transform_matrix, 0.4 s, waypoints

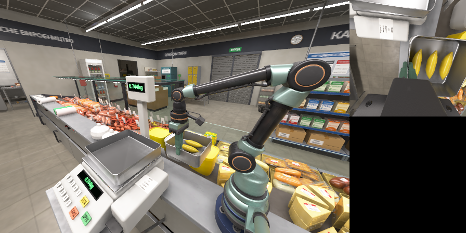R 254 46 1121, 0 0 -100, 0 -100 0, 2. Camera 34 384 1422, 54 -76 -35, -81 -58 0
matrix: 1.000 0.000 -0.003 0.254 0.000 -1.000 -0.001 0.046 -0.003 0.001 -1.000 1.121; gripper: 0.002

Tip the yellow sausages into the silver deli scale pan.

matrix: 1.000 0.000 0.000 0.254 0.000 -1.000 0.000 0.046 0.000 0.000 -1.000 1.125; gripper: 0.000
